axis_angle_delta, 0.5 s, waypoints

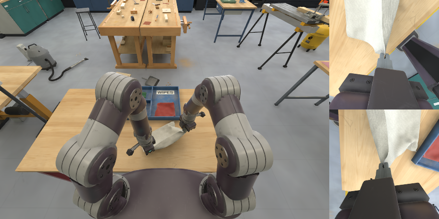R 417 -130 967, 3 0 -100, 87 50 3, 3. L 283 93 968, 0 0 -100, -87 -50 0, 2. Base. Head 0 52. Camera 18 0 1689, 61 0 -79, 0 -100 0

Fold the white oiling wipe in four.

right position: -3.1 -1.8 -3.5; rotation: -0.24 0.97 0.00 1.5; gripper: 0.6
left position: -3.1 -1.7 -3.5; rotation: 0.98 0.21 -0.03 0.2; gripper: 0.5
base: 0.0 0.0 0.0
